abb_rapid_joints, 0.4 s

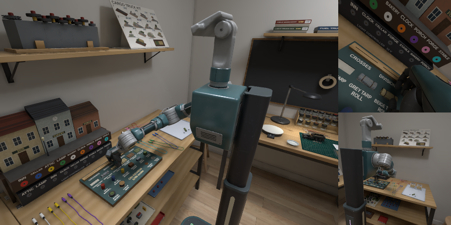R joints 56 -1 -87 82 18 -84 85, 508 189 36, 0 0 -100, 100 0 0, 11, tips 17 28 107, 17 65 108, 7 43 74, -10 40 66, -21 39 59. Torso joints 744. Base. Camera -118 651 680, 48 -78 -40, -85 -53 2
MoveAbsJ [55.7,-0.9,-87.4,81.6,18.4,-83.9,85.4], vmax, fine, tool0;
g_MoveTo 10.9;
Set_thumb [17.3,28.2,106.9];
Set_index [17.5,65.1,107.5];
Set_middle [6.6,43.1,74.1];
Set_ring [-9.8,40.4,65.8];
Set_little [-21.4,38.7,59.2];
Set_torso [744.3];
Set_base [0.0,0.0,0.0];

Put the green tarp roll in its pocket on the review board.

MoveAbsJ [58.7,-0.8,-85.9,84.9,21.1,-87.9,84.7], vmax, fine, tool0;
g_MoveTo 10.8;
Set_thumb [17.4,28.3,106.9];
Set_index [17.4,65.0,107.4];
Set_middle [6.6,43.2,74.3];
Set_ring [-10.0,40.1,65.6];
Set_little [-20.8,38.8,58.5];
Set_base [-0.1,0.1,0.0];
